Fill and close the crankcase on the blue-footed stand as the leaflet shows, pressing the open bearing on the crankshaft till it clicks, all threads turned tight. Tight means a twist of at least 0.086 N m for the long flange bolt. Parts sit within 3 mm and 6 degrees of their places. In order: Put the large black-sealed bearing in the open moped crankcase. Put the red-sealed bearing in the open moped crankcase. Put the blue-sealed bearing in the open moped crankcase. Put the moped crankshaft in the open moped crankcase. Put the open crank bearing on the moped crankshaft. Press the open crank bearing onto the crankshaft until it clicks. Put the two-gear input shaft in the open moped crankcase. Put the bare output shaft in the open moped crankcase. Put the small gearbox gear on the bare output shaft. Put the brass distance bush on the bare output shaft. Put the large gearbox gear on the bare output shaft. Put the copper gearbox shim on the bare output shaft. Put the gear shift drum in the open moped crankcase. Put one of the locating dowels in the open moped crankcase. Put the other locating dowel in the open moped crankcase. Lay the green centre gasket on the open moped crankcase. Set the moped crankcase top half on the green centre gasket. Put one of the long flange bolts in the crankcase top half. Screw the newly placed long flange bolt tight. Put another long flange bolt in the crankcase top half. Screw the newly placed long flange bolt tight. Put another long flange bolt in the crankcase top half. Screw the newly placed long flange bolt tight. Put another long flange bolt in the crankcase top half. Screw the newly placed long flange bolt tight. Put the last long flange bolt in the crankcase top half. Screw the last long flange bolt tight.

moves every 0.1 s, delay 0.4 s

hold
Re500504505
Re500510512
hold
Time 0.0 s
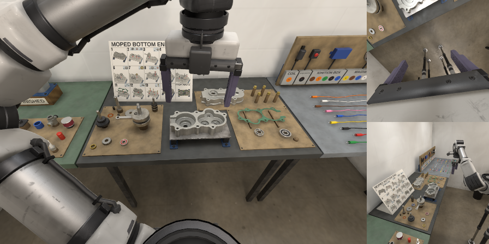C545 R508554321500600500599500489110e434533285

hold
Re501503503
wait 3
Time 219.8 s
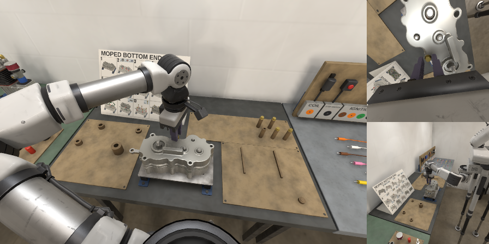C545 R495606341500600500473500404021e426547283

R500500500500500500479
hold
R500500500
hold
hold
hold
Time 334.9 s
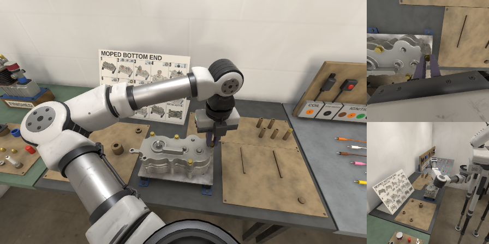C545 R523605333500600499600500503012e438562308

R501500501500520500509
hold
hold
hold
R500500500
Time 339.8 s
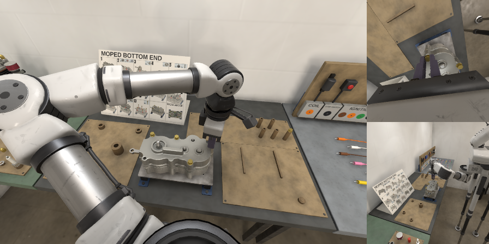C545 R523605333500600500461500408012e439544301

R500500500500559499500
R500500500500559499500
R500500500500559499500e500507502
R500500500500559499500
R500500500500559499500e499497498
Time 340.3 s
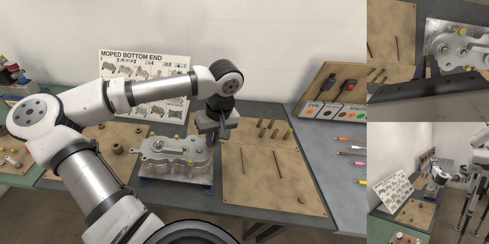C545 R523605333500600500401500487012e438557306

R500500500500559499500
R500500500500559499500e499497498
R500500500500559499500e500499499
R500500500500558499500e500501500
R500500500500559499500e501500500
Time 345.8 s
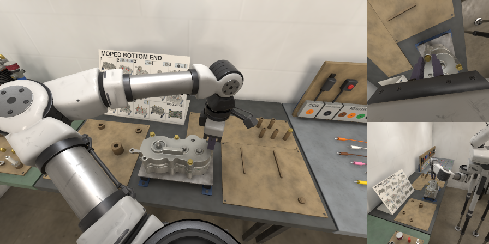C545 R523606333500600500472500404014e438546302

R500500500500543500500
R500500500500554500500e498525510
R500500500500555499500
R500500500500555499500
R500500500500555499500
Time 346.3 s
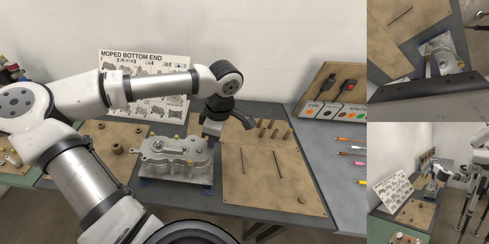C545 R523606333500600500454500411012e438548302

R500500500500555499500
R500500500500555499500e500507502
R500500500500555499500
R500500500500554499500e500498499
R500500500500554499500e501497499
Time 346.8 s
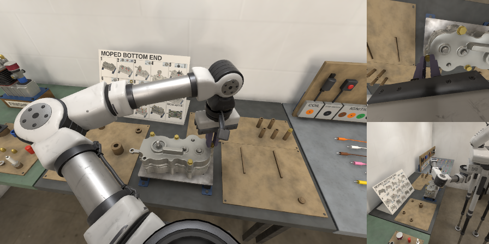C545 R523606333500600500401500488012e438559307

R500500500500555499500
R500500500500555499500e500499499
R500500500500555499500
R500500500500555499500e501503501
R500500500500555499500e501500500
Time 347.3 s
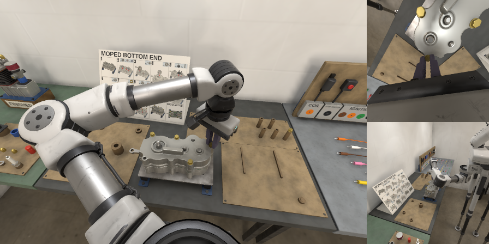C545 R523606333500600500433500575012e438561308

R500500500500555499500
R500500500500555499500e500496498
R500500500500555500500e500496499
R500500500500555500500e501501501
R500500500500555500500e500499500
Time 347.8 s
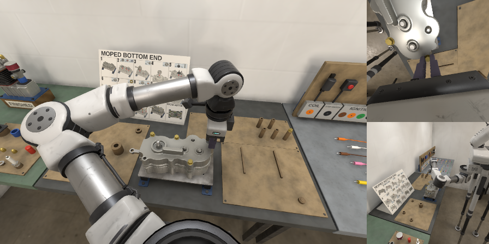C545 R523606333500600500524500597012e438562308

R500500500500555499500
R500500500500554499500e500495498
R500500500500555499500
R500500500500555500500e500502501
R500500500500553500500e500499500
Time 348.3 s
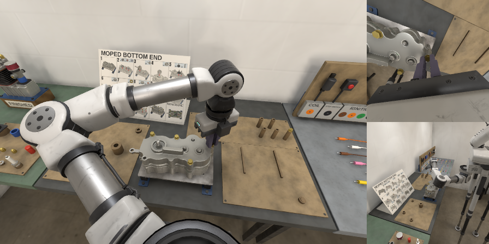C545 R523606333500600500594500534012e438562308

R500500500500544500500e500496499
R500500500500533500510
R500500500500519500509
hold
hold
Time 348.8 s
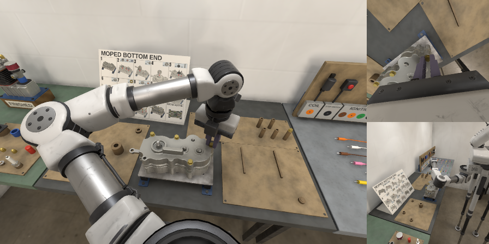C545 R523606333500600500583500444012e438562308

hold
hold
R500500500500496500500
R500500500500477500500
R500500500500456500500
R500499500500444500500
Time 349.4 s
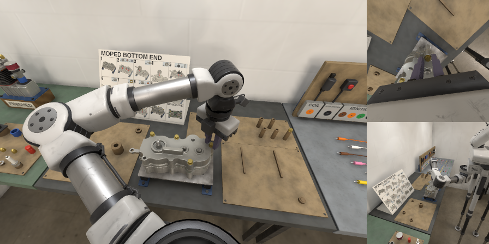C545 R523606333500600500568500426021e438563308

R500499500500441500500
R500500500499441500500e500474490
R500501500500441500500
R500500500500441501500e502478492
R500500500500441501500e501493498
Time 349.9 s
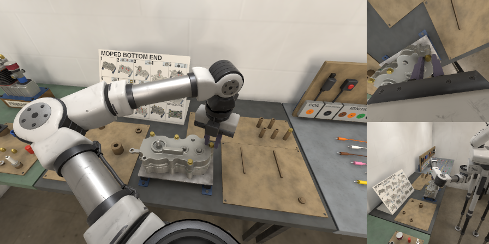C545 R523606333500600500595500469021e438558306

R500500500500441500500e500498499
R500500500500441500500e499502500
R500500499500441500500e501498499
R500500500500441500500e500501500
R500500500500441501500e498504501
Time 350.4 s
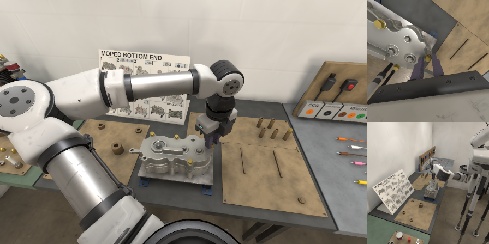C545 R523606333500600500574500567021e439547303

R500500500500441501500e499503501
R500500500500441500500e501502501
R500499500500441500500e500498499
R500500500500441500500e500501500
R500500500500441501500e501499500
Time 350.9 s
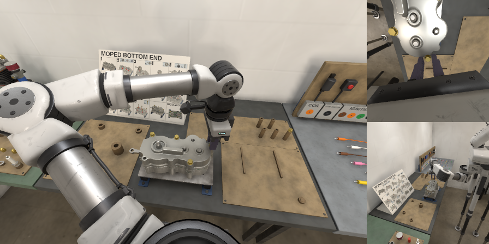C545 R523606333500600500479500598021e438548303

R500500500500441501500e500501501
R500500500500441501500e500498500
R500500500500441500500e500500500
R500500500500441500500e501498499
R500500500500441500500e500500499
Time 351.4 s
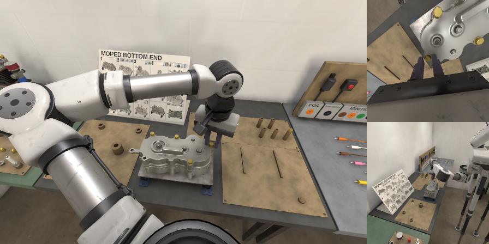C545 R524606333500600500405500531021e438548303

R500500500500443501500e500499500
R500500500500452501500
R500500500500464500500
R500500500500480500500
hold
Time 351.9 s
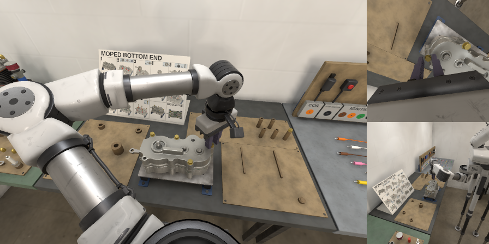C545 R524606333500600500425500434021e438547302

R500500500500499500500
R500500500500500500479
hold
hold
hold
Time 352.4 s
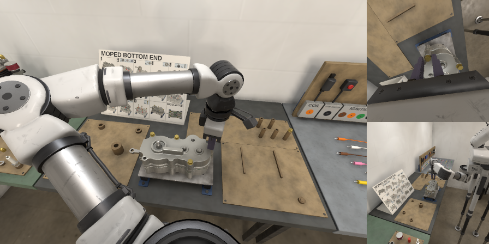C545 R524606333500600500470500405021e439544301

hold
hold
hold
hold
R500500500500523500500
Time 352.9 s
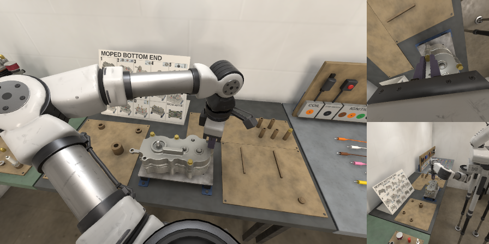C545 R524606333500600500470500405012e439544301

R500500500500546500500e497523509
R500500500500557499500
R500500500500557499500
R500500500500558499500
R500500500500558499500
R500500500500558499500e501526509
R500500500500558499500e501521507
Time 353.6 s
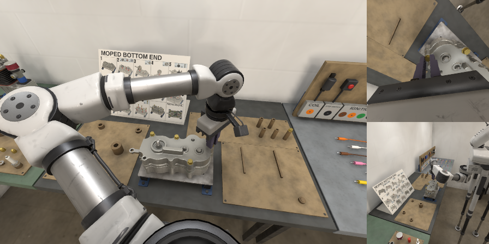C545 R523605333500600500421500439012e438551304

R500500500500558499500e500504501
R500500500500558499500
R500500500500558499500e500498499
R500500500500558499500e501500500
R500500500500558499500e499496498
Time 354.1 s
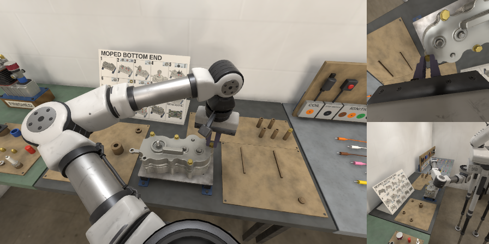C545 R523606333500600500407500536012e438562308

R500500500500558499500e500499499
R500500500500558499500e500502500
R500500500500558499500e500499499
R500500500500558499500
R500500500500558500500e501500501
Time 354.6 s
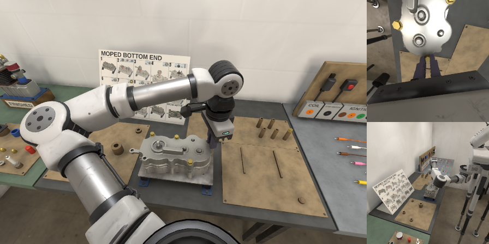C545 R523606333500600500483500599012e438562308

R500500500500558500500e501500501
R500500500500558499500e500501500
R500500500500558499500e500499499
R500500500500558499500
R500500500500558500500e500496499
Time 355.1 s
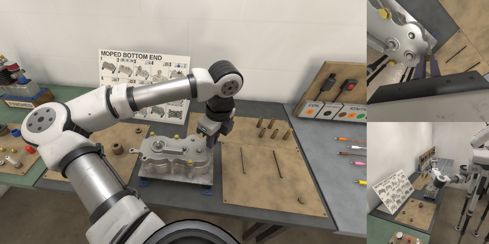C545 R523606333500600500575500566012e438563308

R500500500500557500500e500498500
R500500500500548499500
R500500500500536499500
R500500500500521500500
hold
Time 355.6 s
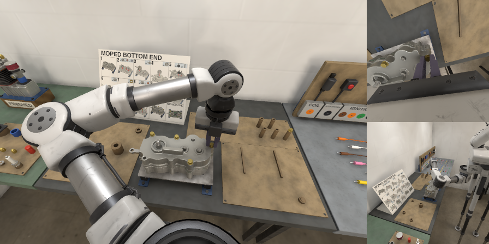C545 R523606333500600500595500470012e438562308

R500500500
hold
R500500500500501500510
hold
hold
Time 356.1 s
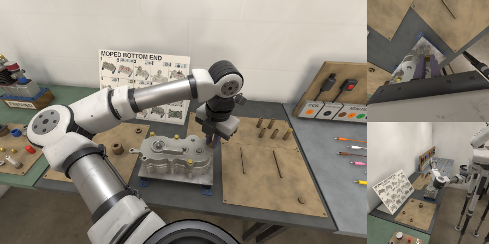C545 R523606333500600500574500433013e438565309

hold
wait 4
R500499500500479500500
R500499500500458500500
R500498500500447500500
R500498500500447500500e499476491
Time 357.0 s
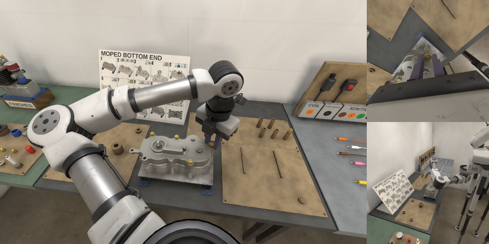C545 R523606333500600500574500432023e438565309

R500498500500447500500
R500498500500447501500
R499498500499452501500
R500497500500460500504
R500489500500471500500
